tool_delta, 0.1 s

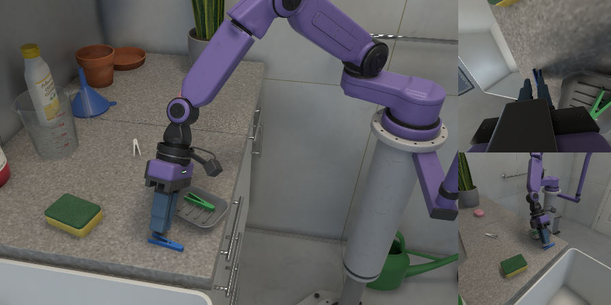R -125 571 517, -20 83 -51, 31 55 77, 15. Camera 611, 0 61 79, 100 -1 0

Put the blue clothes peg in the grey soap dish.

R490492498480500500500
